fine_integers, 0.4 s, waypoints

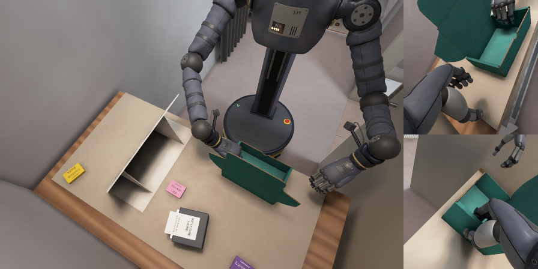R 583 -23 874, -1 10 -99, -5 99 10, 3, tips 17 39 123, 20 58 125, 4 56 125, -12 53 121, -27 55 109. L 570 308 961, 0 0 -100, -75 67 0, 61, tips 15 -9 124, 21 -85 125, 4 -84 125, -12 -85 122, -27 -87 109. Base. Camera 946 64 1782, -40 -24 -89, -41 91 -7
58285,-2254,87385,790,-31291,-1598,256,1712,3918,12259,2040,5770,12474,412,5577,12458,-1184,5345,12057,-2727,5459,10908,57044,30800,96106,-12832,28671,-32,6061,1477,-873,12448,2085,-8463,12513,396,-8405,12519,-1232,-8482,12194,-2748,-8704,10894,0,0,0

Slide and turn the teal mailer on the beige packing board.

60684,-1365,86877,2296,-31228,-1534,0,1712,7211,10360,1958,3305,11216,448,4940,12187,-1157,5097,11955,-2722,5413,10906,57119,31189,96010,-12824,28683,26,6054,1457,-894,12448,2083,-8473,12514,392,-8411,12515,-1229,-8499,12195,-2753,-8719,10890,-6,-1,0
